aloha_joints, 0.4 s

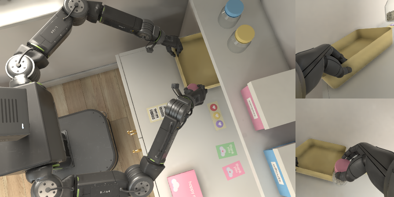R joints 68 16 -55 78 43 -66 69, 670 11 156, 9 53 -84, 99 -14 2, 39, tips 13 13 104, 18 63 105, 3 65 106, -11 60 102, -23 61 92. L joints 82 47 -103 75 -84 14 -165, 676 212 42, 20 -38 -90, -93 21 -30, 0, tips 15 -29 104, 19 -41 105, 3 -41 103, -10 -39 103, -23 -41 92. Torso joints 643. Camera 409 -207 1203, 7 21 -97, 96 -28 0
[1.438, 0.825, -1.797, 1.315, -1.472, 0.237, -2.882, 0.00, 0.015, -0.029, 0.104, 0.019, -0.041, 0.105, 0.003, -0.041, 0.103, -0.010, -0.039, 0.103, -0.023, -0.041, 0.092, 1.180, 0.282, -0.952, 1.362, 0.746, -1.151, 1.199, 0.49, 0.013, 0.013, 0.104, 0.018, 0.063, 0.105, 0.003, 0.065, 0.106, -0.011, 0.060, 0.102, -0.023, 0.061, 0.092, 0.643]

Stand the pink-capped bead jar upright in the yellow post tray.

[1.431, 0.822, -1.789, 1.307, -1.462, 0.233, -2.900, 0.01, 0.009, -0.050, 0.095, 0.017, -0.032, 0.101, 0.003, -0.041, 0.103, -0.010, -0.040, 0.102, -0.023, -0.041, 0.092, 1.297, -0.042, -0.993, 0.782, 0.744, -0.922, 1.066, 0.31, 0.013, 0.037, 0.098, 0.017, 0.051, 0.103, 0.004, 0.056, 0.103, -0.011, 0.058, 0.101, -0.023, 0.060, 0.092, 0.643]
